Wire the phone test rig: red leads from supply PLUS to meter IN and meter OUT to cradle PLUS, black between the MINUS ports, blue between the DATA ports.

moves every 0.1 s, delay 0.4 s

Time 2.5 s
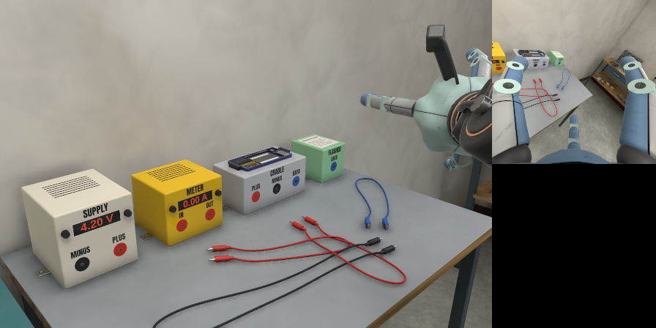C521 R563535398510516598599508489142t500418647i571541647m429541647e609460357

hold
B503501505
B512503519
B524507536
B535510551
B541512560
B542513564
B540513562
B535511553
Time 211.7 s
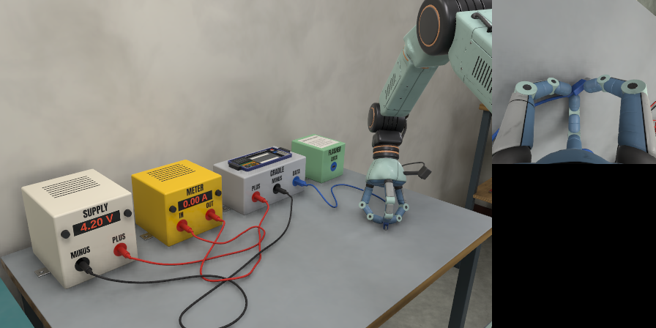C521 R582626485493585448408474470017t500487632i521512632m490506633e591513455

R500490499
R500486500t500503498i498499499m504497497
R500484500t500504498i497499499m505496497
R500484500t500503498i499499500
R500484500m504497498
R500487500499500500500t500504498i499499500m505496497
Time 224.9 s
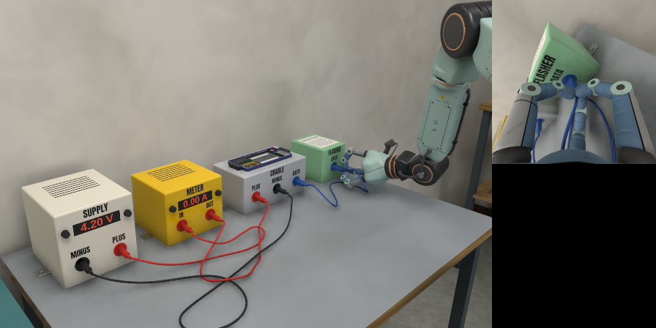C521 R570617549434530569524595482004t500494629i509505629m500514633e610517476

hold
R494502506
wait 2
R494502507
R493502508
R492502508
R492502509
R492502509
R492502509
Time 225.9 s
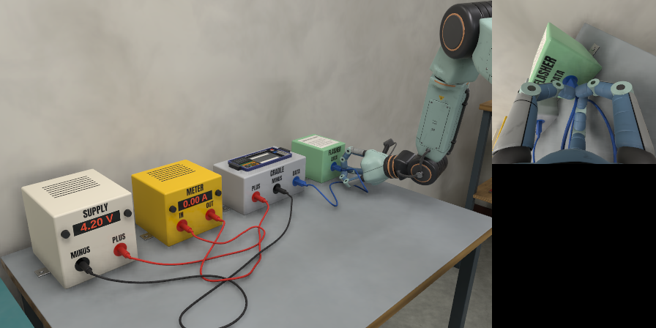C521 R569617549434530569524595482004t500494628i509505629m500514633e610517476

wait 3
R491502509
hold
hold
R491501509
hold
hold
R492502510i499499501m502484495
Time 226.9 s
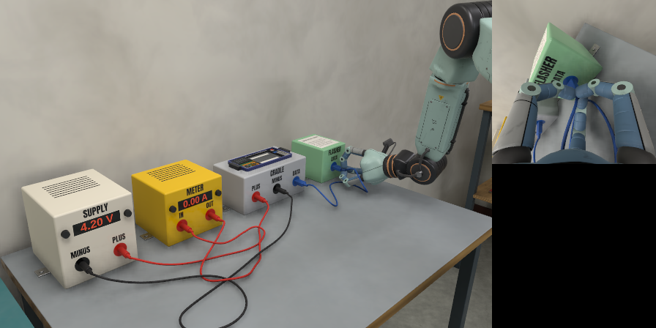C521 R569617549434530569524595482004t500495628i509506628m501514633e609517476

R492503509
Rt500504502i498498501m504484494
R491502509t500504501i497498500m504483493
hold
Rt500505500i496497499m506482492
hold
Rt500506499i494497498m507482490
hold
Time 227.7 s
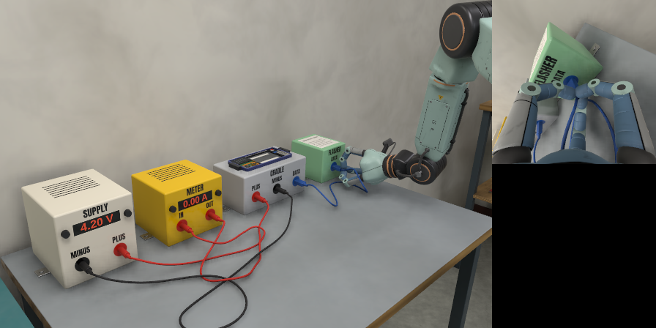C521 R569617549434530569525595481004t500495628i509506628m501514633e609517475

Rt500507499i493496497m508481489
R492502509
R493502508t500508498i492495496m509480487
R495501506
R497501504t500509497i490494495m511480486
R499502502
R500502501t500510496i489494493m511479484
R500501500
R501501500
R501501499
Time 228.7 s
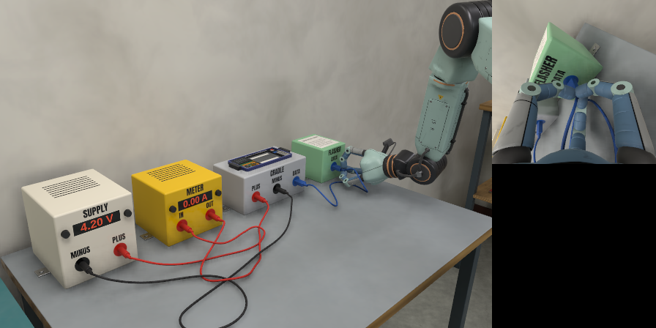C521 R569617549434530569524595482004t500494629i509505629m501514633e609517475

hold
hold
hold
R501501500
R502501499
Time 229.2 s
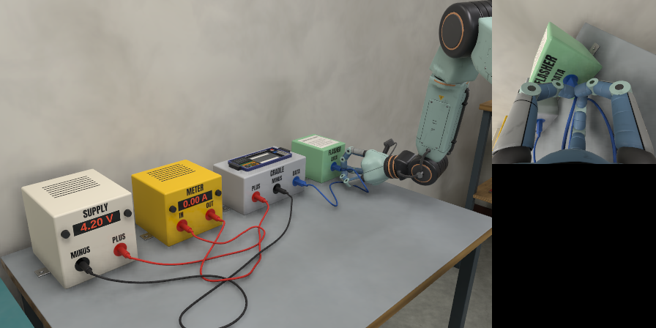C521 R569617549434530569524595482003t500494630i509503629m502513634e610517476

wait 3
R501502500t500509494i491497493m511484484
R501502499500500499500t500499498i499502498m501491491
R503502496501498495500t500488502i508507502m487499497
R506501493502494489500t500484504i511509504m481503500
R507499492504491484500t500485503m482505502
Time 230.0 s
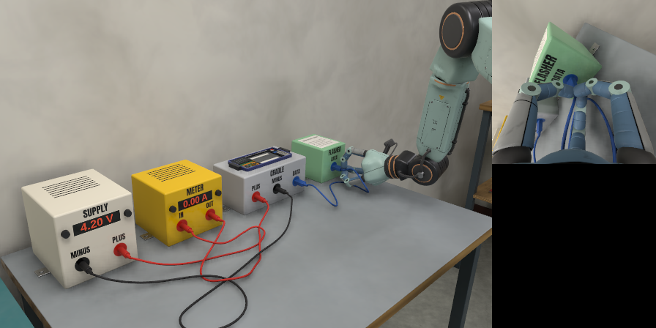C521 R569617549434530569524595482003t500493631i509503629m502512634e610517476

R506498493506488480500t500493500m487501502
R506497495509486477500t500498499
R506496496512484476500
R505496496513483477500
R504496496513484479500
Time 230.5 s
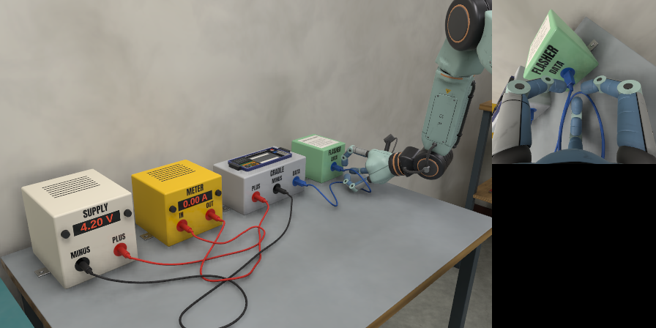C521 R572617546433539564543590490026t500478634i518510632m485514632e612513474

R503497497512485482500
R502497498510487485500
R502498499508490489500
R501499499505493493500
R501499500503496496500
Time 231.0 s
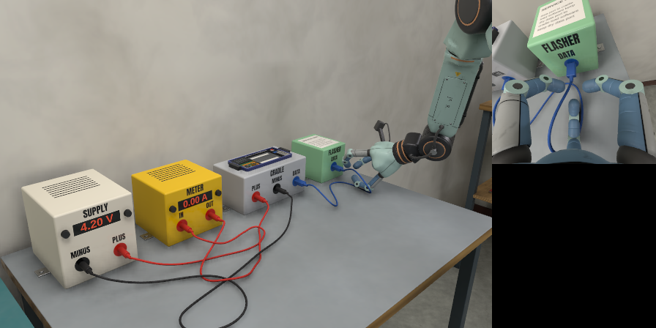C521 R574616543435553555574563526030t500477633i520511633m480511633e614505471

R500499500
hold
hold
hold
R506493497501498499500t500490501i510506502m490506502
